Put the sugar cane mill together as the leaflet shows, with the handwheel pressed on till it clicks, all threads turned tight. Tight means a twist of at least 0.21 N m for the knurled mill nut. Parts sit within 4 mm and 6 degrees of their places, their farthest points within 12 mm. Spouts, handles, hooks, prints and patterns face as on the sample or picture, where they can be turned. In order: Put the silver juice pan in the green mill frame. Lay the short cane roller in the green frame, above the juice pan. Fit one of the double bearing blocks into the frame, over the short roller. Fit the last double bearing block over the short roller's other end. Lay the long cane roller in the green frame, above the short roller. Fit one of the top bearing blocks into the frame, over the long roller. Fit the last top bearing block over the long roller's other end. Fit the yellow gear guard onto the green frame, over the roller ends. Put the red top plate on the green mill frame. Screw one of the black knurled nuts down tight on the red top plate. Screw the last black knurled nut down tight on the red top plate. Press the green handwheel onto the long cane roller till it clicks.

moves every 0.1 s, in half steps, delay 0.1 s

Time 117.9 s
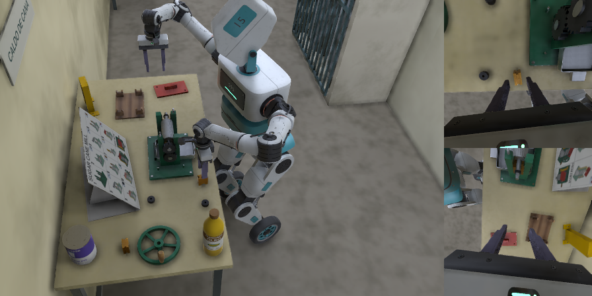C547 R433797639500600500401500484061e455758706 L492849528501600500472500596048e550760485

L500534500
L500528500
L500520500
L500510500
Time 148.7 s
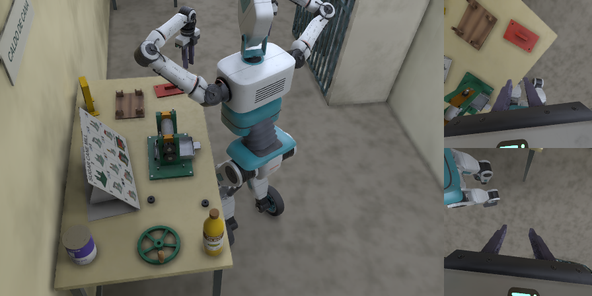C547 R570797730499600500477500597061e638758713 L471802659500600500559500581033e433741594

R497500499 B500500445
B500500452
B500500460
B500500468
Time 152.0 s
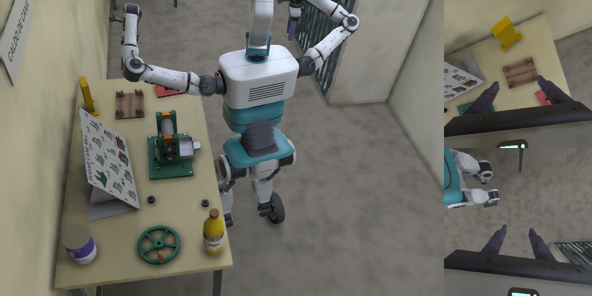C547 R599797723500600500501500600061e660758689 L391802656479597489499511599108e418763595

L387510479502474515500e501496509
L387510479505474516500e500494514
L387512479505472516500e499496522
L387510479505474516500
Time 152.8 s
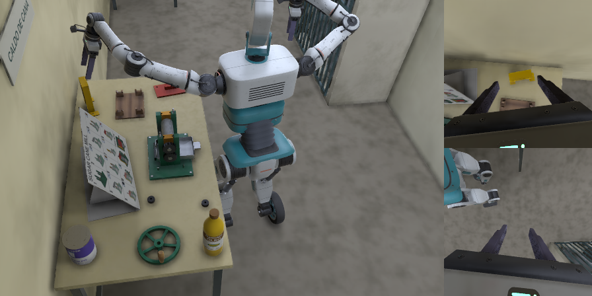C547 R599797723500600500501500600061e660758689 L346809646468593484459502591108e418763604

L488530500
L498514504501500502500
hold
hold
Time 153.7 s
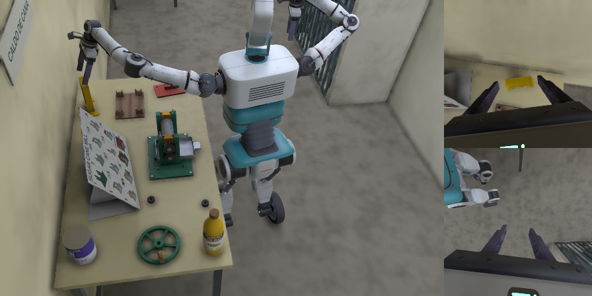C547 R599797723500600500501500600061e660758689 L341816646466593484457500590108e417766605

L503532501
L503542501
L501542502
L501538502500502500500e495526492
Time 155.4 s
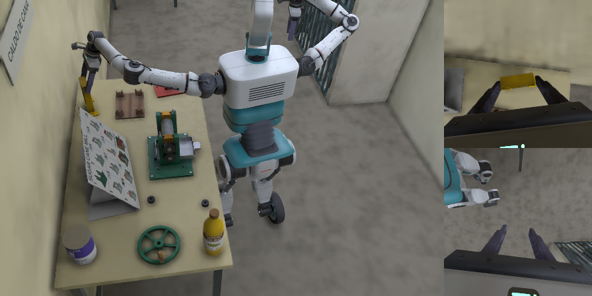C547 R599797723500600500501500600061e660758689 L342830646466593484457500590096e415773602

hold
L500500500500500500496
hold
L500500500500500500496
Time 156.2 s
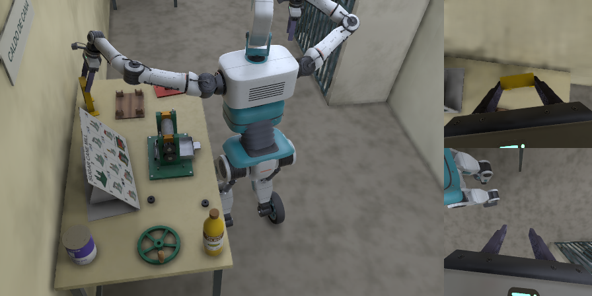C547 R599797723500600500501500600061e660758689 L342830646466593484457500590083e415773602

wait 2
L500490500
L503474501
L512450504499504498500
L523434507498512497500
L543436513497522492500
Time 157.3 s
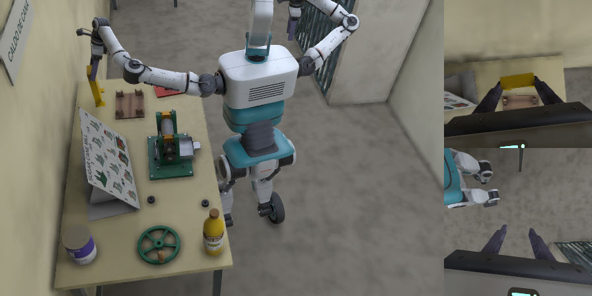C547 R599797723500600500501500600061e660758689 L355814650470595488478506597083e416769598

L573476518497536488500
L573476518497536488500
L573476518497536488500
L573476518500536488500
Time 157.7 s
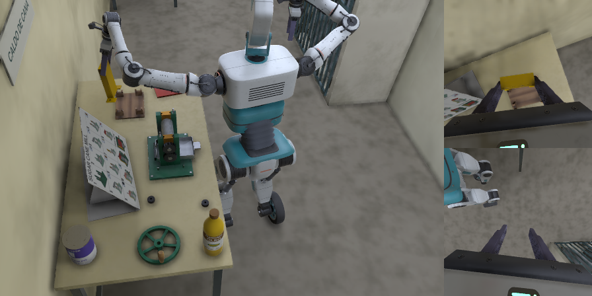C547 R599797723500600500501500600061e660758689 L371809653476597492506510599083e416769594

L574476517500536488500
L574474517498536489500
L574474520499536491500e503486498
L573476518501536490500
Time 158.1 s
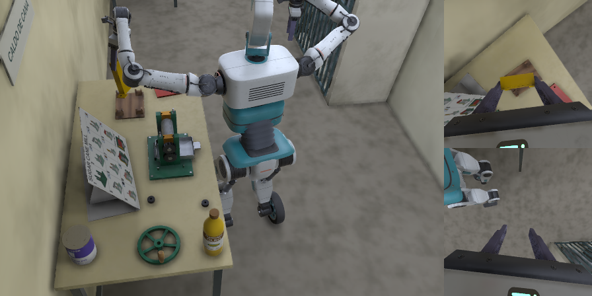C547 R599797723500600500501500600061e660758689 L387803657483598497534509594083e416769593

L573476518501538490500
L571476519502538492500
L573474518502536492500e505484504
L573474518503536493500e505482504
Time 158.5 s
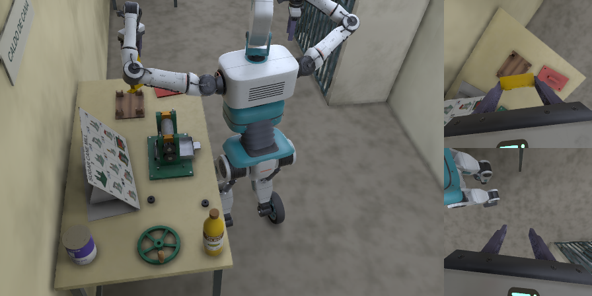C547 R599797723500600500501500600061e660758689 L403798661489599502560505580083e417767594

L573474518503536493500e504484507
L572474516503536493500e504484510
L572474516505538492500e505484511
L573474518506538494500e505484511
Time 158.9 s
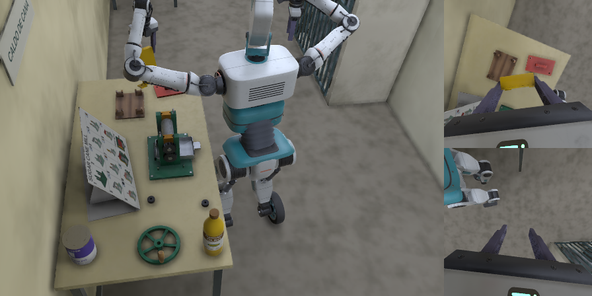C547 R599797723500600500501500600061e660758689 L419793665495600507579500561083e418763595

L573474518506536494500e506482513
L573474518505536497500
L571474519507536496500
L573474518507538496500
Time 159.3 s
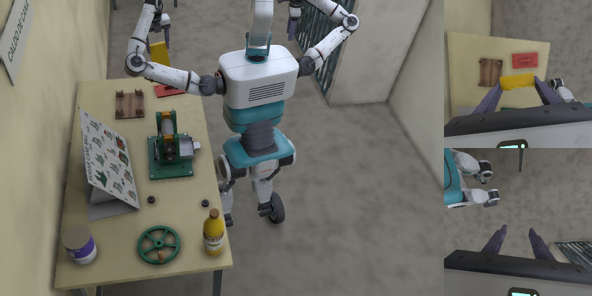C547 R599797723500600500501500600061e660758689 L435788669501599511593495536083e419759598

L572474516507538496500
L572474516508536497500
L573476518510536496500
L573476518510536496500e512476519
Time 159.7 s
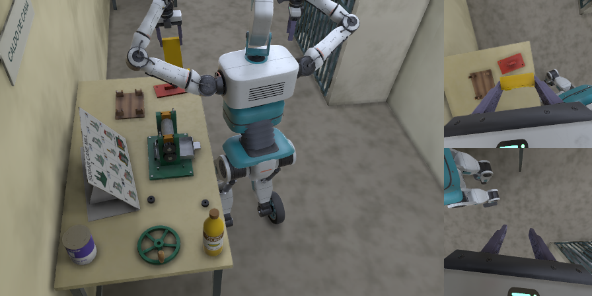C547 R599797723500600500501500600061e660758689 L451782673507598516599492508083e421755603

L570474517511536498500e514474519
L572472516512536500500e514476522
L573472518512536500500e514478526
L573474518512536500500e516478525
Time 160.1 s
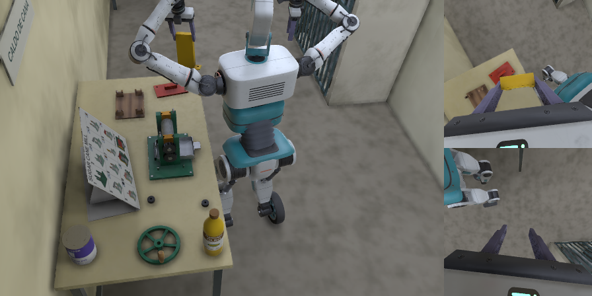C547 R599797723500600500501500600061e660758689 L467777676513597521597491479083e424750607

L570474517512536500500e517478527
L572474516512534500500e517480527
L570474517512532500500e518480529
L562476516513530501500e518482524
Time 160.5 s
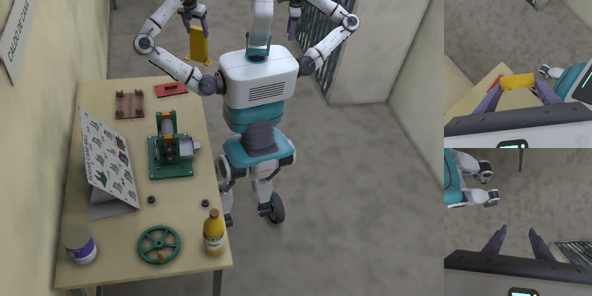C547 R599797723500600500501500600061e660758689 L483772680519595525588495453083e428745613

L552482512512526500500e514486519
L535496507507518500500
L517508504504508500500
L507508503
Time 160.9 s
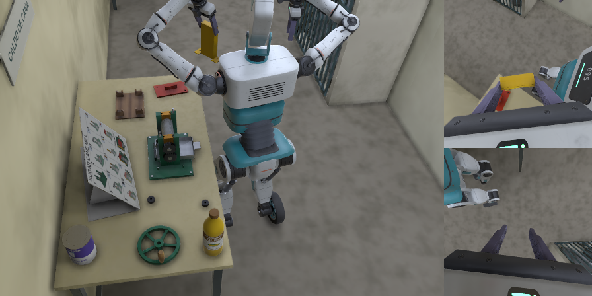C547 R599797723500600500501500600061e660758689 L494768683524593528578500437083e431742618

L502502499500502500500
hold
L500498500
B500500499
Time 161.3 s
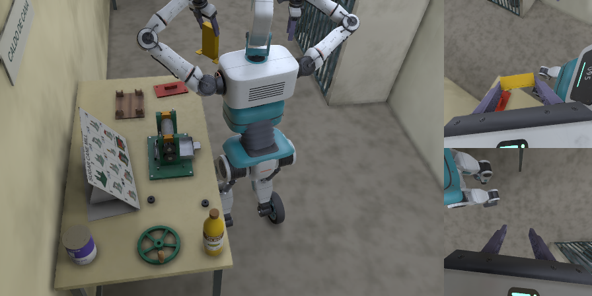C547 R599797723500600500501500600061e660758689 L495770683524593529576500435083e430742618

B500500489
B500500472
R503500501 B500500455
R504500500 L503498501 B500500447
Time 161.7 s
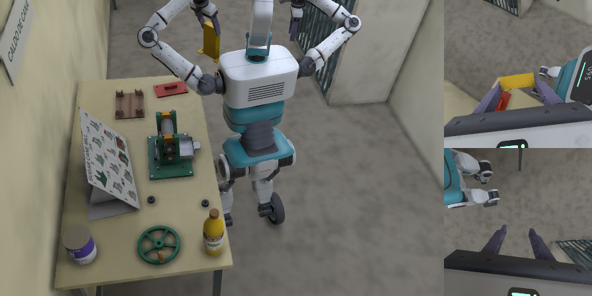C547 R603797721500600500505500600061e663758685 L497770685525593528574500433083e431742623

B500500450
B500500462
R497500499 B500500480
B496500495
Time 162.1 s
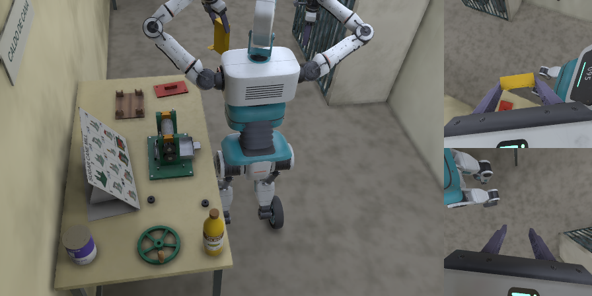C547 R619797712499600500519500598061e673758668 L510770693529593523563500423083e434742641

L497498499 B487500501
R499498498 L498498497 B475500501
B463500501
B453500501
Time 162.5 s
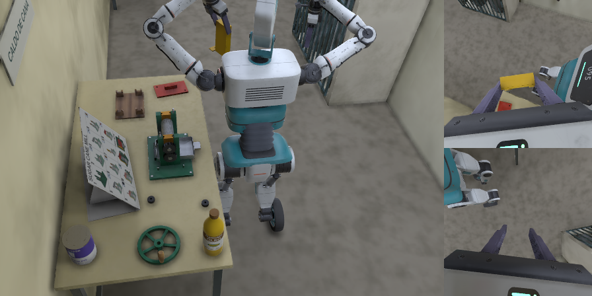C547 R620797707500600500520500598061e674758662 L511770688529593523563500422083e435742636

B445500500
B439500500
B436500500
B436500500
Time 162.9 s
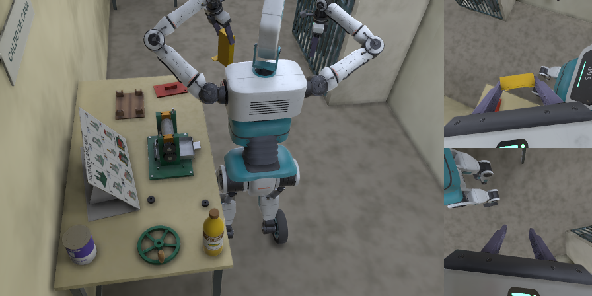C547 R624797684500600500520500598061e678758639 L514770665529593523563500422083e439742613

B438500500
B441500501
B447500501
B455500500
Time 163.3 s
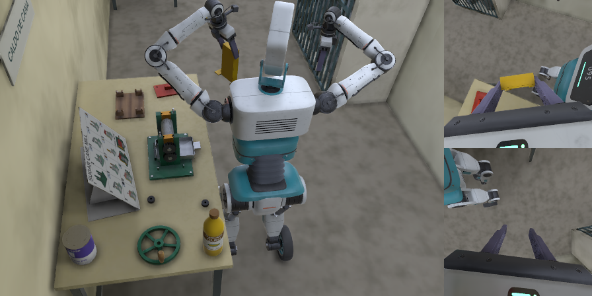C547 R629797656500600500520500598061e682758612 L519770637529593524563500422083e443742586

B465500500
B477500500
B489500500
B497500503
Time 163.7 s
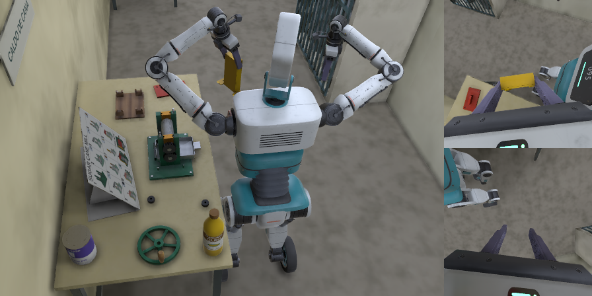C547 R631797640500600501520499598061e685758596 L522770621529593524563500422083e446742570

B501500509
B501500519
B500500528
R497500499 B499500537
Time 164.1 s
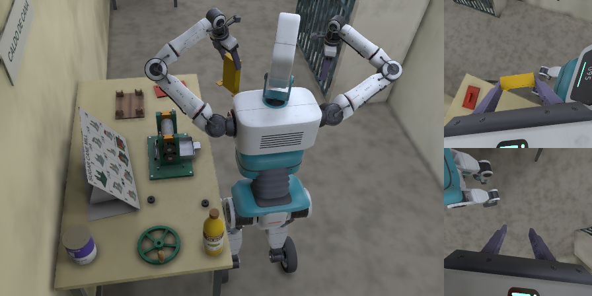C547 R628797642500600500517500599061e683758599 L519770620528593524565500424083e445742566

L499498498 B499500546
L499498498500498500500 B499500554
B500500560
R500500500 L499498498 B500500565
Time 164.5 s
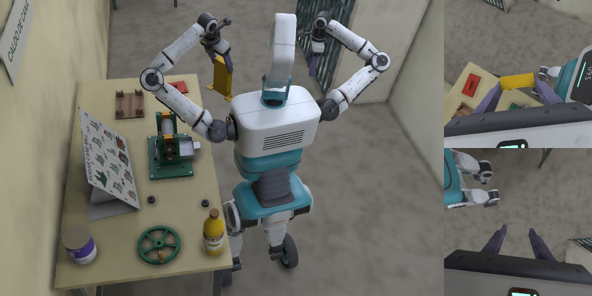C547 R613797649500600500504500600061e674758614 L509770612525593528575500434083e443742549

B500500571
R498500501 B500500575
B500500578
B500500579
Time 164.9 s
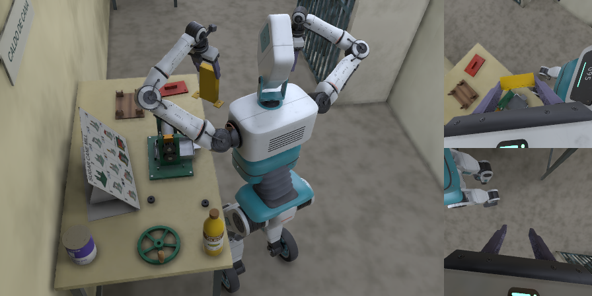C547 R588797657500600500482500598061e655758636 L494770598518593533588500452083e443742523

B500500580
B500500580
B500500578
B500500575
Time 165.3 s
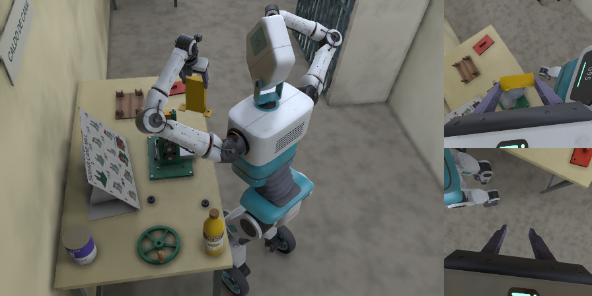C547 R558797659500600500459500591061e628758655 L481770579509593536597500475083e450742493

B500500572
B500500567
B500500561
B500500554
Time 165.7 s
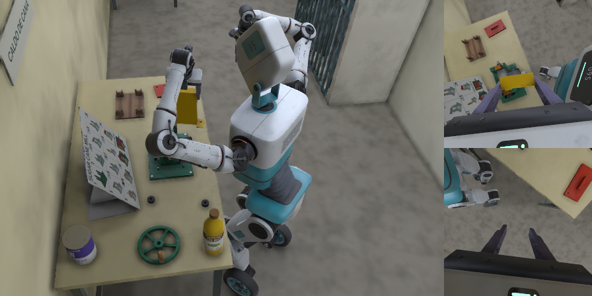C547 R531797655500600500440500580061e601758666 L474770560501593537600500497083e463742469

R503500501 B500500547
B500500538
B500500530
L501498502 B500500521
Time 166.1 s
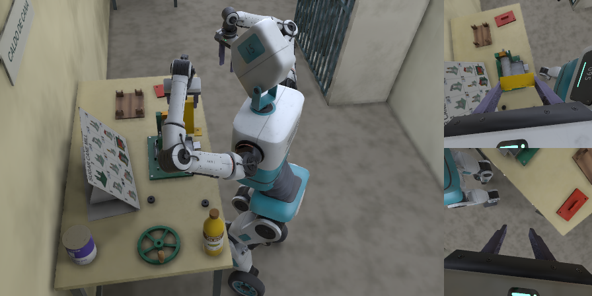C547 R515797649500600500429500570061e582758670 L471770546496593537599500511083e474742455

B500500511
R503500501
L501498502
hold
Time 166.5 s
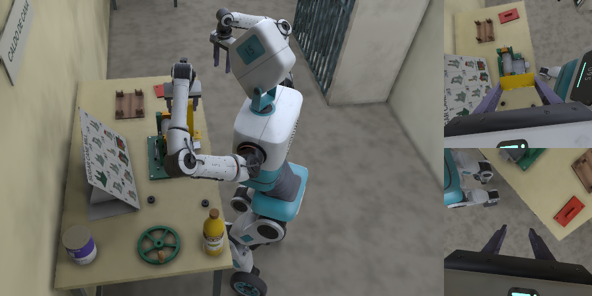C547 R510797647500600500426500567061e576758670 L471770543494593537599500515083e477742451

hold
hold
L497490499
L492486495
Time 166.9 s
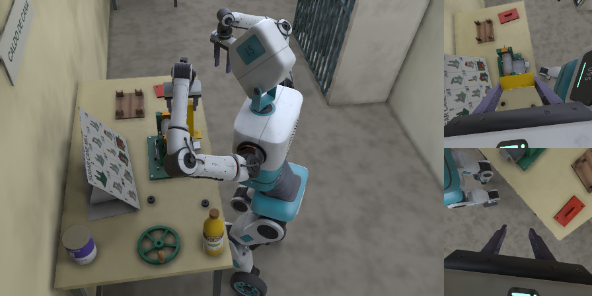C547 R511797647500600500426500567061e577758670 L471770543494593537599500515083e477742452

L476504489
L458528482
L448556478
L448572478500498500500
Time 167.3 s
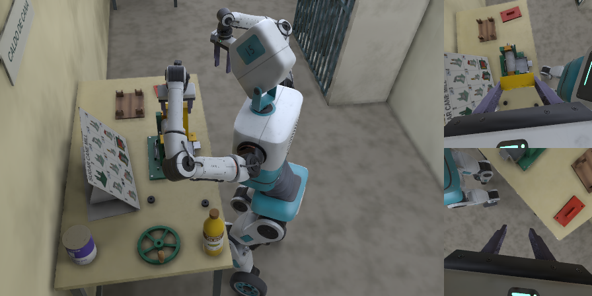C547 R511797647500600500426500567061e577758670 L464773540494593537599500515083e476745450

L463580483500498500500
L479580489e497536473
L490580495e500532477
L493580497e497534481
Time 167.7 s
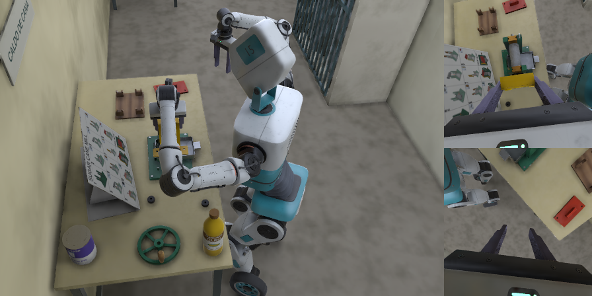C547 R511797647500600500426500567061e577758670 L457791537494593537599500516083e474754444

L496580498e497532483
L502578499e498530485
L502568499e498524489
L500554500
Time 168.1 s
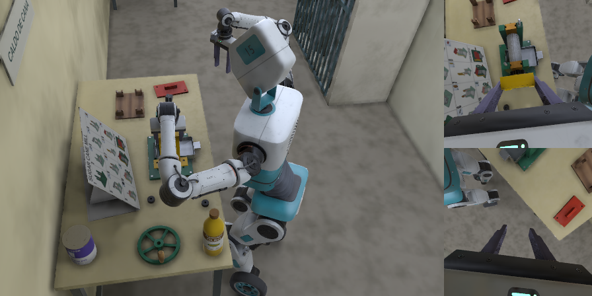C547 R511797647500600500426500567061e577758670 L457809537494593537599500516083e474762440

L500536500
L502522499
L500512500
L500508500
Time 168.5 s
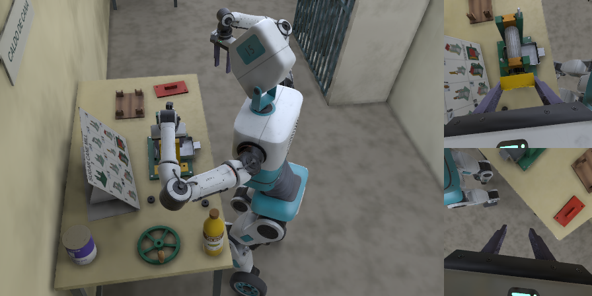C547 R511797647500600500426500567061e577758670 L457816537494593537599500516083e473765439

hold
hold
hold
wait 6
L499500510
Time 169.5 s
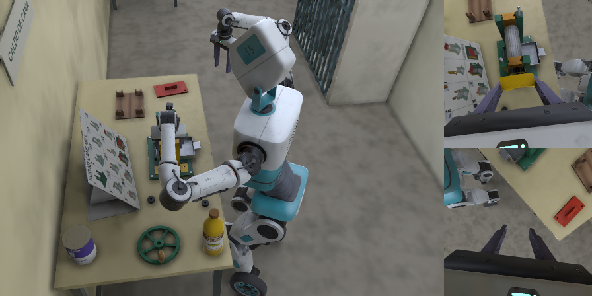C547 R511797647500600500426500567061e577758670 L457817537494593537599500516083e473765438

L497504521
L495510529
L494512532
L495510522
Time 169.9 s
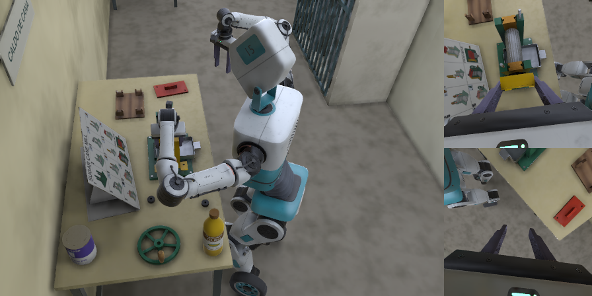C547 R511797647500600500426500567061e577758670 L456819542494593537599500516083e471765442

L497510511
L499510503
L500512500
L500510500
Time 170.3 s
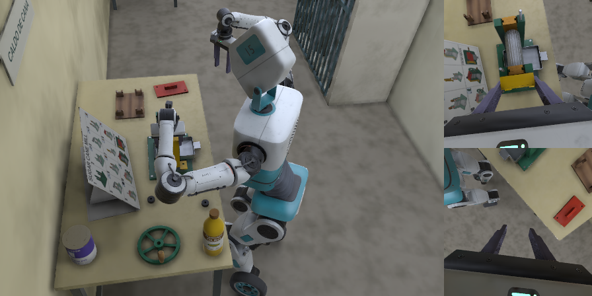C547 R511797647500600500426500567061e577758670 L455821544494593537599500516083e469765445

L502508499
L502504499
hold
hold
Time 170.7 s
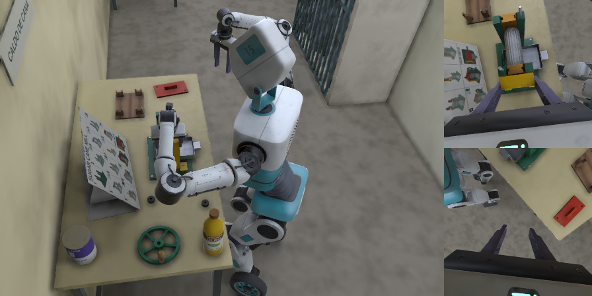C547 R511797647500600500426500567061e577758670 L456823544494593537599500516083e469766445

L500506500
L500514500
L500514500
L500510500
hold
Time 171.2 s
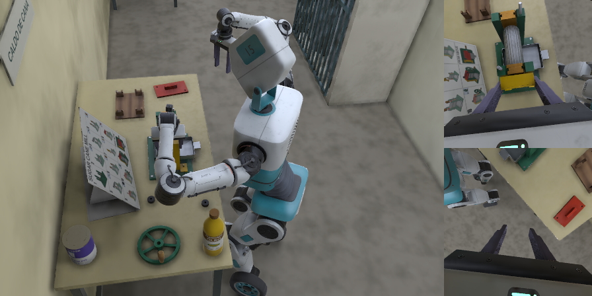C547 R511797647500600500426500567061e577758670 L455826544494593537599500516083e468767445

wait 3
L500502500500500500510
L500502500500500500508
hold
hold
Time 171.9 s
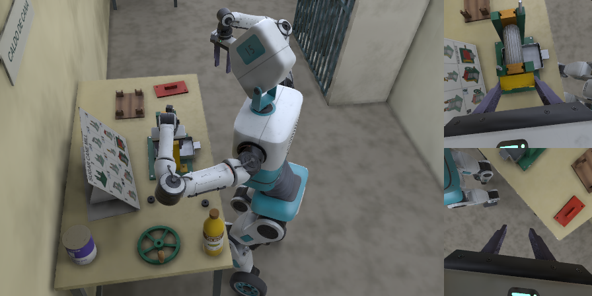C547 R511797647500600500426500567061e577758670 L455826544494593537599500516083e468767445

hold
hold
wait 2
R498490501 L500488500
R492486505498502501493 L500474500e506484501
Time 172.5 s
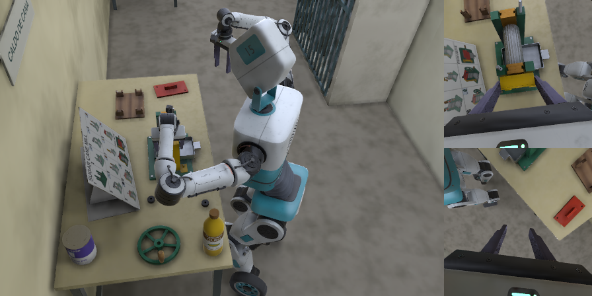C547 R511797647500600500426500567061e577758670 L456827544494593537599500516091e468767445

R472500515499506506500 L500452500
R454520529498510508500 L500434496
R439538538496514509500 L498426482496500500500
R428550543494516513493 L497428462490500499500
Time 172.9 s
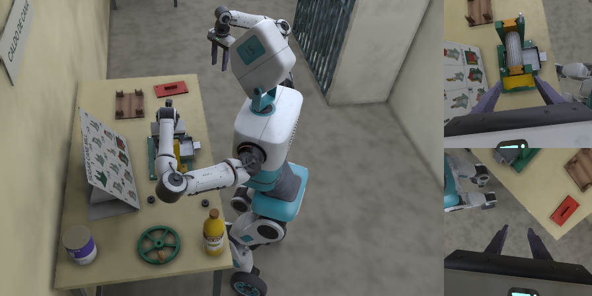C547 R505797650497600499429498570054e575758670 L455817544494593537599500516091e470763445

R422554544495516515500e482512504 L495440432483500496500
R421552547495516515494e481510503 L493458405481500496500
R420552546494516513500e473512503 L490470390478500495500
R422554544492516514500e471516502 L489474389476500496500
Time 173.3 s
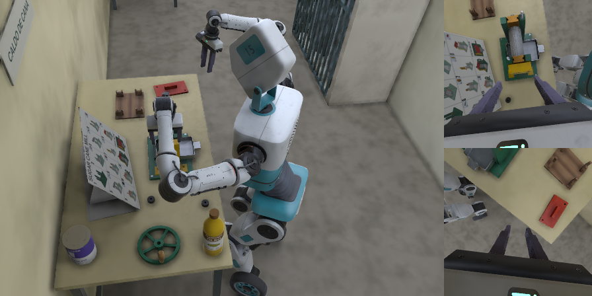C547 R489808660487599495438496578041e570761671 L454804530496596527599500516091e474760441

R421554547492516514500 L490474390473500495500
R421552547492518514500 L490474390473500495500
R421552547492518514500 L489476400477500498500e519498481
R423552546492516514500 L493484417482500497500e517498485
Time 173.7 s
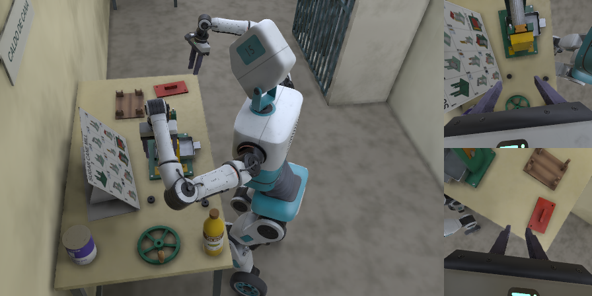C547 R472820670478597491449496586041e561764671 L452797506499599510599500516091e478761435

R422552544492516514500 L495498447486500497500
R420552546492516514500 L497512473
R420554546491516513500 L499512491496500500500
R428556543491514513500
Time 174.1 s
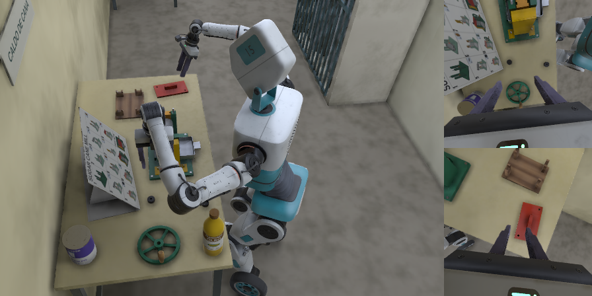C547 R455832680468594488460498592041e550770670 L451796493500600501599499516091e481762432

R448558530495510510500
R468558517497508507500 L500500500
R484544508
R495530503
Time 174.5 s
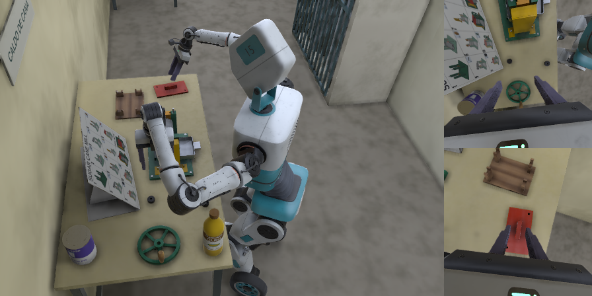C547 R444844687461591486467500595041e539779666 L451797493500600500599500516091e481762432

R498514501
hold
hold
hold
